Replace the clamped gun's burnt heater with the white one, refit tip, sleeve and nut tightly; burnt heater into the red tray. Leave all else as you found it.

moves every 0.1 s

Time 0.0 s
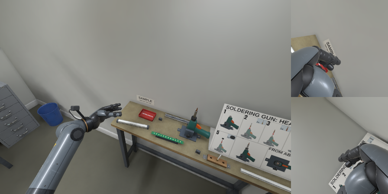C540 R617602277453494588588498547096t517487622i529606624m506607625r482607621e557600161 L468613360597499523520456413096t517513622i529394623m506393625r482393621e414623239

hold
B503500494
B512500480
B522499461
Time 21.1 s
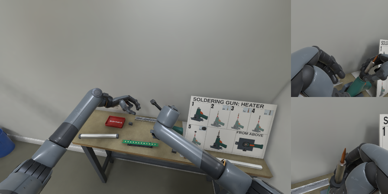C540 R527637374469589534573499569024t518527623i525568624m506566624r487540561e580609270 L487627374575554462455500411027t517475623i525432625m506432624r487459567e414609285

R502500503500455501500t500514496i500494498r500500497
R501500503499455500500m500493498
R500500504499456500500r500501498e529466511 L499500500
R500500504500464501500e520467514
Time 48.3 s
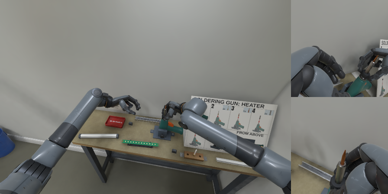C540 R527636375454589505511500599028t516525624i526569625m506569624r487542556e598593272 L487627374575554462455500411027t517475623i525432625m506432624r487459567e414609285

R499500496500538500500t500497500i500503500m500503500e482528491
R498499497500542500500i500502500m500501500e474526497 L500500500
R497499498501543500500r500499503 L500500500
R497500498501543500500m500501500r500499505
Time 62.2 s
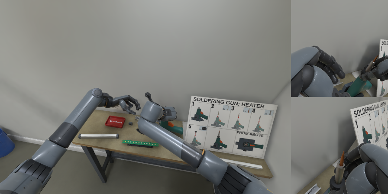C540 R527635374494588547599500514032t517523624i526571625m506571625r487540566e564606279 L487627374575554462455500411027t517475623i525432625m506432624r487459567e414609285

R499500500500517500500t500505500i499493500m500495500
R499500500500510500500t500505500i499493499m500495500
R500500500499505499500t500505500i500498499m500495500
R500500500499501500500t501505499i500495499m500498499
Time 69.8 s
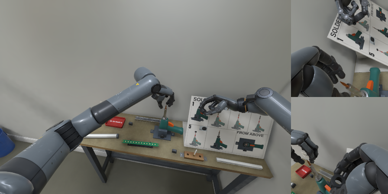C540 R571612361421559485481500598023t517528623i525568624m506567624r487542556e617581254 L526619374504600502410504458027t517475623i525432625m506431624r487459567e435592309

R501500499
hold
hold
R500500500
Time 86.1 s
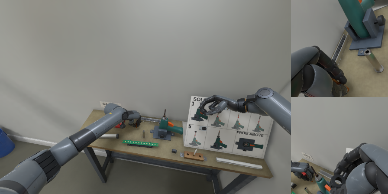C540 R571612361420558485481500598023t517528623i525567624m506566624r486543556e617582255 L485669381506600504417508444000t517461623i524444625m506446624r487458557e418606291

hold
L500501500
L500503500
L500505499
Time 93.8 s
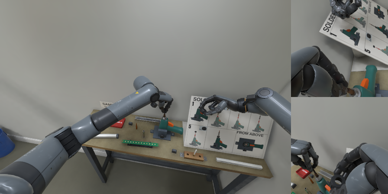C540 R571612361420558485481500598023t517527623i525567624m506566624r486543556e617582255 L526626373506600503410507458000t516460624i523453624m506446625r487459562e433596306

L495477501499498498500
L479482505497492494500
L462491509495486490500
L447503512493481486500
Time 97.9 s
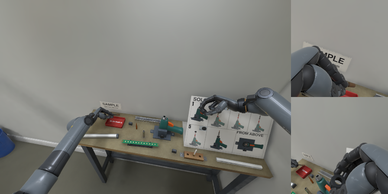C540 R571612361420558485481500598023t517527623i525567624m506566624r486543556e617582255 L446658392578557526529504404000t513460623i524452624m506448624r487460563e413618267

L500527500
L500520500t501497499r500499499
L500513500i500498501
L500508500
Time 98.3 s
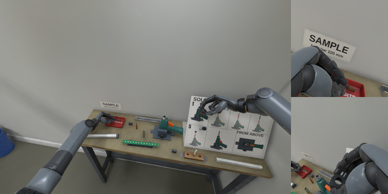C540 R571612361420558485481500598023t517527623i525567624m506566624r486543556e617581254 L446668391578557526529504404000t514459623i524447624m506448624r487459562e415619269

L500504500t500504500i500495501m500496500r500500501
Lt500518501i502482502m500483501r500501503
Lt500529501i503472501m500475501r500501505
Lt501526500i502478500m500479500
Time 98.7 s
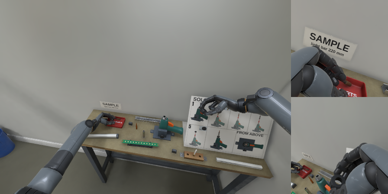C540 R571612361420558485481500598023t517527623i525567624m506566624r486543556e617582254 L446669392578557526529504404027t514475624i525431627m506432625r487460565e416619270

Li502482497m500482498
Lt501505499i501493498m500491499
Lt501501500i500498499m500498500
Li500502500
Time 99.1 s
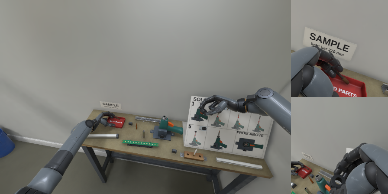C540 R571612361420558485481500598023t517527623i525567624m506566624r486543556e617582254 L446669392578557526529504404057t515489623i527416624m506416624r487460567e416619270

L497498499
L493495497
L489491496t501499500i500502500
L487486495
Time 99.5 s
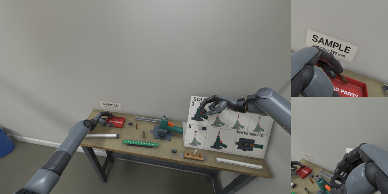C540 R571612361420558485481500598023t517527623i525567624m506566624r486543556e617582254 L443667391578557526529504404055t516489623i527418624m506418625r487460567e414618268

L490479497
L495474498
L498476499
L500482500
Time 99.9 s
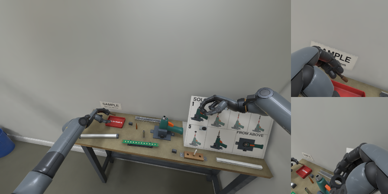C540 R571612361420558485481500598023t517527623i525567624m506566624r486543556e617582255 L441657390578557526529504404054t517488623i527419624m506418625r487460567e410617265

L500489500
L500493500
hold
hold
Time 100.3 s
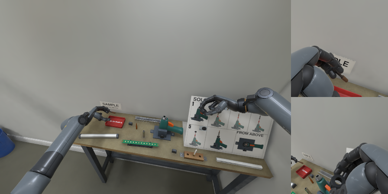C540 R571612361420558485481500598023t517527623i525567624m506566624r486543556e617582254 L441654390578557526529504404054t517488623i527419624m506418625r487460567e409617265

hold
hold
L503504498
L507508495
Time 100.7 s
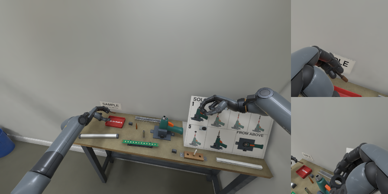C540 R571612361420558485481500598023t517527623i525567624m506566624r486543556e617582254 L441654389578557526529504404054t517488623i527419624m506418625r487460567e409617265

L512515491
L515519489
Rt500514496 L513523490
L509523493
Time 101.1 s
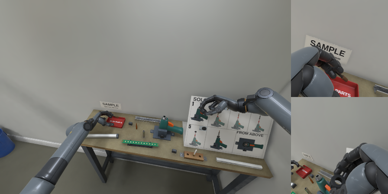C540 R571612361420558485481500598023t516527623i525567624m506566624r486543556e617582255 L446662385578557526529504404054t517488623i527419624m506418625r487460567e412620262

L504519497
L501514499
L501510500
L500507500t500502500i500497500m500497500
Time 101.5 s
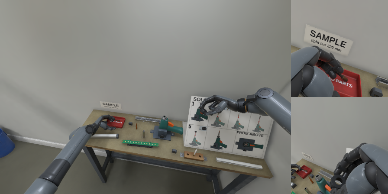C540 R571612361420558485481500598023t516527623i525567624m506566624r486543556e617582254 L448669385578557526529504404054t517488623i527419624m506418625r487460567e414621262

Lt500508500i501491500m500492500
Lt500513500i501486500m500487500
Lt500515500i501487500m500485500
Lt500511500i501491500m500490500
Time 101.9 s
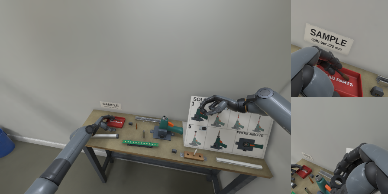C540 R571612361420558485481500598023t516527623i525567624m506566624r486543556e617582254 L448669385578557526529504404079t516501624i528405624m506405625r487460567e414620262

hold
hold
hold
Rt502515497i500493498
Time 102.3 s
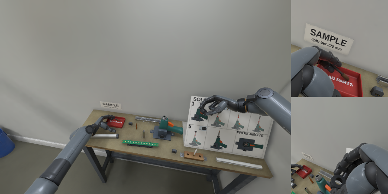C540 R571612361420558485481500598023t516527623i525567624m506566624r486543556e617582254 L448669385578557526529504404090t516507623i528401624m506400625r487460567e414620262

L497497498
L493494497
L488490496
L487485496
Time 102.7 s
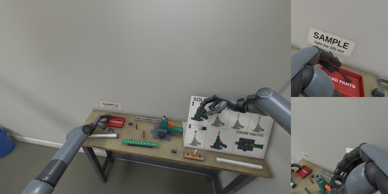C540 R571612361420558485481500598023t516527624i525567624m506566624r486543556e617582254 L444666383578557526529504404090t516507623i528401624m506400625r487460567e412620261

L490478497
L496474498
L499477499
L500483500
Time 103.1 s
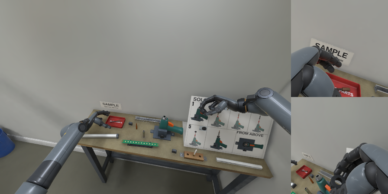C540 R571612361420558485481500598023t516527624i525567624m506566624r486543556e617582255 L442657383578557526529504404090t516507623i528401624m506400625r487460567e409619258

L500490500
L500494500
L500497500
hold
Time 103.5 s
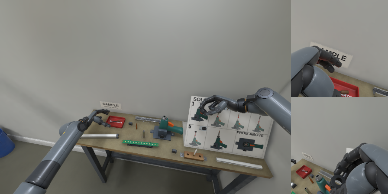C540 R571612361420558485481500598023t516527624i525567624m506566624r486543556e617582254 L442654383578557526529504404090t516507623i528401624m506400625r487460567e408619258

hold
hold
L503495499t500494500i499507500m500505500
L508489496500501500500t500488500i499512500m500511500
L519483491501503502500t500489500i499512500m500512500
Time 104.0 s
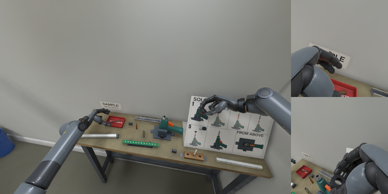C540 R571612361420558485481500598023t516527624i525567624m506566624r486543556e617581254 L444652382578557525528504404077t517500624i528408625m506406625r487460567e409619257

L529481486503507505500t500489500i499512500m500512500
L541487479506514509500t500488500i499513500m500512500
L549493473508520512500t500489500i499512500m500512500
L556496470508523514500t500490500i499512500m500512500
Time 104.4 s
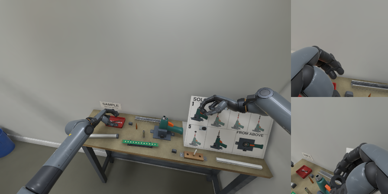C540 R571612361420558485481500598023t516527624i525567624m506566624r486543556e617582255 L460646373574565516509514401047t517486624i526424625m506421625r487460567e407619254

L559498468509524515500t500491500i500505500m500511500
L560498467509525516500t500491500i500505500m500505500
L560497467509525516500t500501500i500502500
Rt503516496 L560497467509525515500t500498499i500505499m500503499r500500498
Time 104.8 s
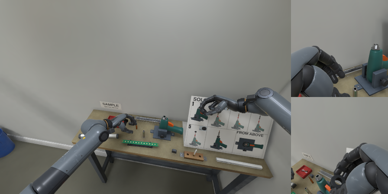C540 R571612361420558485481500598023t516527624i525567624m506566624r486543556e617582255 L485646358560580501469525408030t517477624i526431625m506431625r487460567e406618257

L561498467509524515500t500497500i500502500m500502500r500501500
L561498469509524515500t501495499i500501500m500502499r500500499
L563499471508523514500t500499500m500500501r500500501
L563501476508521513500t500498500m500501500
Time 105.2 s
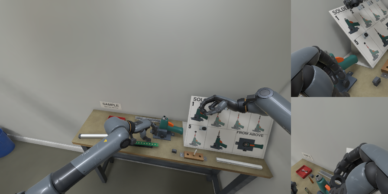C540 R571612361420558485481500598023t517527624i525567624m506566624r486543556e617582255 L512646344540592495433525430025t517474623i525433624m506433624r487460566e413618268

L564502481507519512500t500497500i500501500m500502500r500500499
L564503486506518511500t500499500i500499500m500500499r500500501
L564504490506517511500i500499500m500499500r500500501
L564505492506516510500r500500501
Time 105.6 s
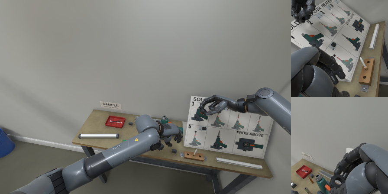C540 R571612361420558485481500598023t517527624i525567624m506566624r486543556e617582254 L538648337521598496413517454024t517473623i525433624m506433624r487460567e431617284

Rt500515496m500493498 L563505492506515509500
L555507492506513508500
L545509493504510506500e541484518
L527513496502506503500e523485514
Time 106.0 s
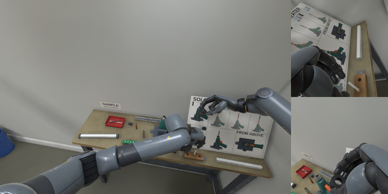C540 R571612361420558485481500598023t516527624i525567624m506566624r486543556e617581255 L562651334507600501404507473024t517473623i525432624m506433624r487460567e452610295

L510516500e508493506
L501514501500500499500
R498500500 L499509500
hold
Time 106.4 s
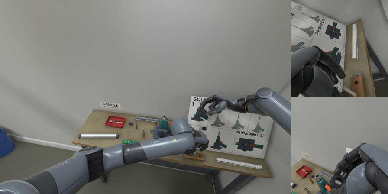C540 R571612361420558485481500598023t516527624i525567624m506566624r486543556e617582254 L565657334507600502403507475024t517473623i525432624m506433624r487460567e455609296

L500501500500500500500
R501499500
L500500500
L500501500
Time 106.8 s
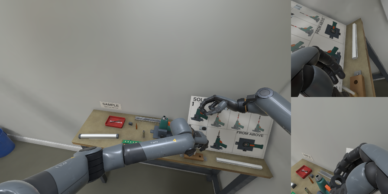C540 R571612361420558485481500598023t516527624i525567624m506566624r486543556e617582255 L565657334507600502403507475024t517473623i525432624m506433624r487460567e454609296

L500505500
L500509500t500498500i500502500m500503500
L499511500t500496500i500504500m500505500
L499512500i500504500m500504500
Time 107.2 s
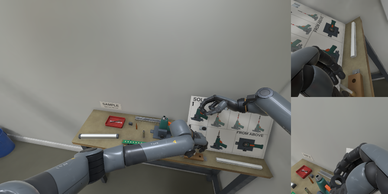C540 R571612361420558485481500598023t516527624i525567624m506566624r486543556e617582255 L565660334507600502403507475020t517472623i525434624m506435625r487460567e455609295

L499510500t500498500i500501500m500501500
L500506500t500497499i500501499m500501499r500500497
Lt500501500i500500501m500501500r500500499
Lt500498500i500501500m500502500r500500499
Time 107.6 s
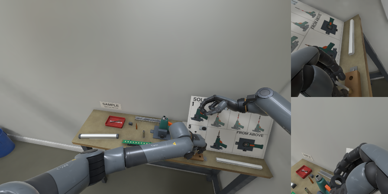C540 R571612361420558485481500598023t516527624i525567624m506566624r486543556e617582255 L564664334507600502403507475015t517469623i525436624m506438624r487460565e455610295

Lt500501501r500500502
Lt500497501i499506500m500505501
Lt500496500i500504500m500504500r500500501
Rt502515496i500493499 L500500500t500495500i500505500m500505500
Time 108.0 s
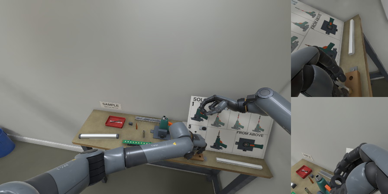C540 R571612361420558485481500598023t516527624i525567624m506566624r486543556e617582255 L565664334507600502403507475009t517467624i525440625m506442625r487460567e455610295

Lt500495500i499505500m500506500
Lt500495500i500505500m500505500
Lt500495500i499505500m500504500
Lm500501500
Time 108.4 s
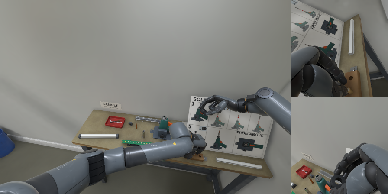C540 R571612361420558485481500598023t517528624i525567625m506566624r486543556e617582255 L565664334507600502403507475000t517461624i524446625m506447625r487460567e455610295

Lt500496499i500502499m500502499r500500499
Lr500500497
Lt500495498i500503499m500504499
Lr500500497
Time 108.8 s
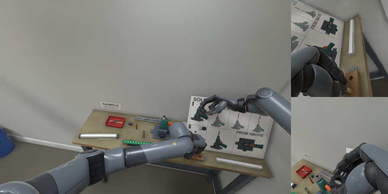C540 R571612361420558485481500598023t517528624i525567625m506566624r486543556e617582255 L565664334507600502403507475000t517459623i524446625m506449625r487460564e455610295

hold
Lr500499498
hold
L500499500
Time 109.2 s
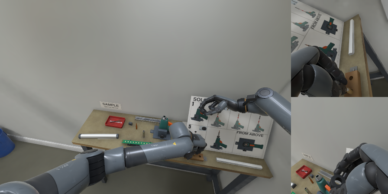C540 R571612361420558485481500598023t517528624i525567625m506566624r486543556e617582255 L565664334507600502403507475000t516459623i524447625m506450625r487459562e455610295

L500496500
L500491500
L499486500
L499482501
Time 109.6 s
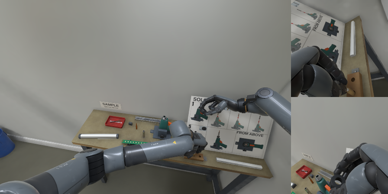C540 R571612361420558485481500598023t517528624i525567625m506566624r486543556e617582255 L564660334507600502403507475000t516459623i524447625m506450625r487459562e455609295

L495475505500499500500
L489469511500498500500
L479466520500497500500
L471463528500496500500
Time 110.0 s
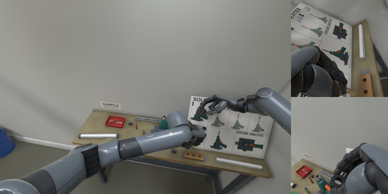C540 R571612361420558485481499598023t517528624i525567625m506566624r486543556e617582255 L559648339507600502404507472000t516459623i524447625m506450625r487459562e450607299

L468462532500496500500
L467461533500496500500
L467461532499495500500
L467462532499495501500
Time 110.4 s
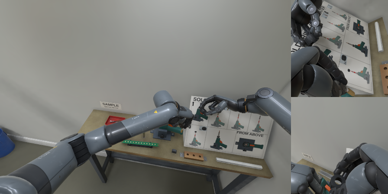C540 R571612361420558485481500598023t517528624i525567625m506566624r486543556e617582255 L545631353507600503406508466000t516459623i524447625m506450625r487459562e441600304

L466464534500495501500
L466468535500495500500
L467482533500496500500
L471496528500497500500
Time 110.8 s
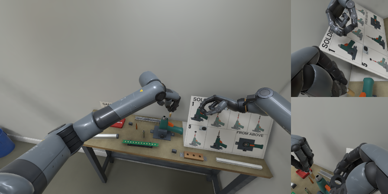C540 R571612361420558485481500598023t517528624i525567625m506566624r486543556e617582255 L531618368507600503409507460000t516459623i524447625m506450625r487459562e435594308

L482508518500498500500
L493514507
L499513501
L500508500
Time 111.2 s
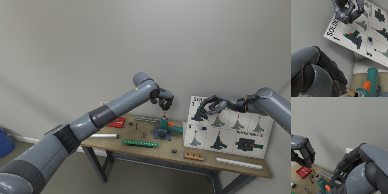C540 R571612361420558485481500598023t517528624i525567625m506566624r486543556e617582254 L526623373507600503410507458000t516459623i524447625m506450625r487459562e433594307

hold
hold
hold
L500503499500499499500
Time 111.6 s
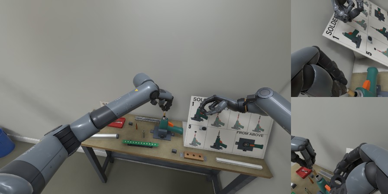C540 R571612361420558485481500598023t517528624i525567625m506566624r486543556e617582255 L526624373507600503410507458000t516459623i524447625m506450625r487459562e433595307

L501506499500499498500
L501505500500500498500
L500503500
L499503500
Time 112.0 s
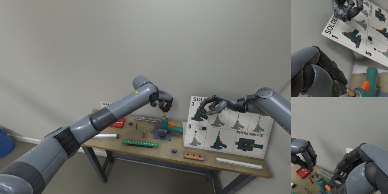C540 R571612361420558485481500598023t517528624i525567625m506566624r486543556e617582255 L526626373509600503410509458000t516459623i524447625m506450625r487459562e433596306

L500503500
L500504500
L500505499
hold
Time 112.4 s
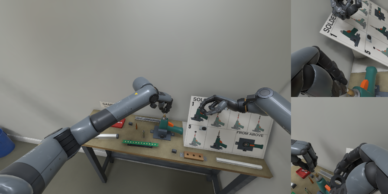C540 R571612361420558485481500598023t517528624i525567625m506566624r486543556e617582255 L526628373509600503410509458000t516459623i524447625m506450625r487459562e433597305

hold
hold
L500502500
L500504500
L500504500
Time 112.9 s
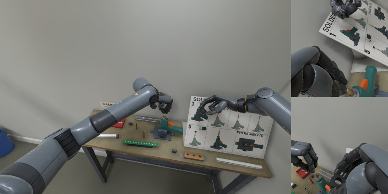C540 R571612361420558485481500598023t517528624i525567625m506566624r486543556e617582255 L526628373509600503410509458000t516459623i524447625m506450625r487459562e433597305

L500503500
Lt501502500i500497500m500496500r500500501
Lt500511501i501489501m500486501r500501503
Lt500517500i502484500m500482500r500501505
